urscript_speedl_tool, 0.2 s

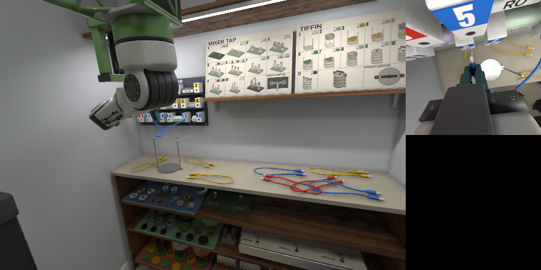R -298 180 1127, 14 92 37, 93 0 -36, 14. Base. Camera 476, -2 26 97, 100 7 0

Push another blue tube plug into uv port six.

speedl(in_tool([0.026, -0.017, 0.030, -0.01, 0.04, -0.06]), a=5)
rq_move(255)
set_base([0.000, 0.000, 0.00])
